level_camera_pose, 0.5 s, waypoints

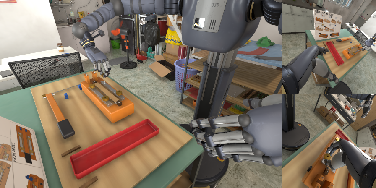R -197 318 693, 0 100 1, 75 0 -66, 19, tips 15 29 124, 24 64 125, 6 64 125, -10 43 56, -22 42 51. L 147 186 213, -19 57 80, 92 -18 34, 96, tips 15 12 123, 21 -106 124, 4 -106 125, -13 -107 122, -28 -104 102. Base. Camera 441, -2 54 84, 100 3 0
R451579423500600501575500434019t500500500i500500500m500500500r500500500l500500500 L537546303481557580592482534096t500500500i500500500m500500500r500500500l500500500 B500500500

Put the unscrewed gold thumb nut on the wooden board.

R449579431500600500500500400004t502512497i499494499m500495498l501500500
